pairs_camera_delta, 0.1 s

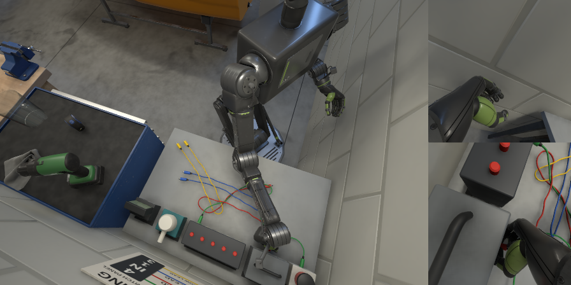R 225 424 813, 50 70 51, -61 -13 78, 1, tips 15 35 106, 18 57 109, 7 45 63, -11 43 55, -22 42 51. L 567 -138 961, -10 99 8, -99 -9 -8, 27, tips 15 -26 124, 21 -68 126, 4 -68 126, -12 -68 122, -28 -71 109. Base. Camera 954, -7 -38 -92

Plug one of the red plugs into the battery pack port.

R: position x=-3 y=+5 z=-3 rotation rx=-0.2 ry=-0.1 rz=+0.2 grip=-1 thumb thumb_x=+5 thumb_y=+20 thumb_z=-12 index index_x=+5 index_y=-20 index_z=-14 middle middle_x=+0 middle_y=+0 middle_z=+0 ring ring_x=+1 ring_y=+0 ring_z=+0 little little_x=+1 little_y=+0 little_z=+0 | L: position x=+0 y=+0 z=+0 rotation rx=-0.1 ry=+0.0 rz=+0.0 grip=+1 thumb thumb_x=+0 thumb_y=+0 thumb_z=+0 index index_x=+0 index_y=-1 index_z=+0 middle middle_x=+0 middle_y=+1 middle_z=+0 ring ring_x=+0 ring_y=+0 ring_z=+0 little little_x=+0 little_y=+1 little_z=+0 | base forward=+0 left=+0 turn_left=+0.0
